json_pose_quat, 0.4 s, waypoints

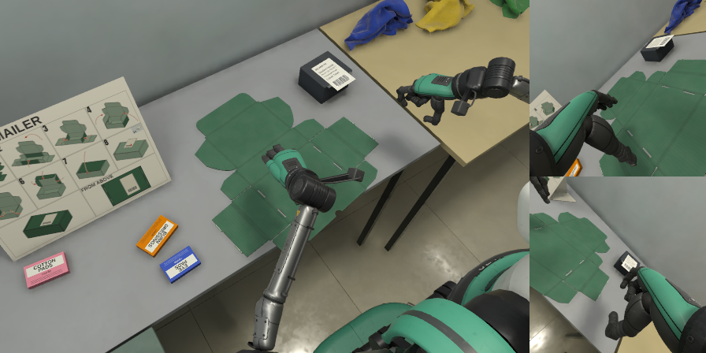R 493 -227 990, 5 2 -100, 96 27 5, 31, tips 16 15 108, 16 79 109, 6 44 74, -10 40 66, -21 39 60. L 517 125 948, 19 -6 -98, -96 21 -20, 96, tips 15 12 123, 21 -106 124, 4 -106 125, -13 -107 122, -28 -104 102. Base. Camera 124 456 1777, 44 -29 -85, -52 -85 2
{"right": {"position": [0.493, -0.227, 0.990], "rotation": [0.011, 0.602, 0.798, 0.024], "gripper": 0.031, "thumb": [0.016, 0.015, 0.108], "index": [0.016, 0.079, 0.109], "middle": [0.006, 0.044, 0.074], "ring": [-0.010, 0.040, 0.066], "little": [-0.021, 0.039, 0.060]}, "left": {"position": [0.517, 0.125, 0.948], "rotation": [0.055, -0.623, 0.776, -0.083], "gripper": 0.096, "thumb": [0.015, 0.012, 0.123], "index": [0.021, -0.106, 0.124], "middle": [0.004, -0.106, 0.125], "ring": [-0.013, -0.107, 0.122], "little": [-0.028, -0.104, 0.102]}, "base": [0.000, 0.000, 0.000]}

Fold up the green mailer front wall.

{"right": {"position": [0.561, -0.188, 0.938], "rotation": [0.022, 0.531, 0.846, 0.043], "gripper": 0.025, "thumb": [0.016, 0.020, 0.107], "index": [0.016, 0.074, 0.107], "middle": [0.006, 0.044, 0.073], "ring": [-0.010, 0.040, 0.065], "little": [-0.021, 0.039, 0.059]}, "left": {"position": [0.498, 0.181, 0.879], "rotation": [0.085, -0.565, 0.810, -0.133]}}
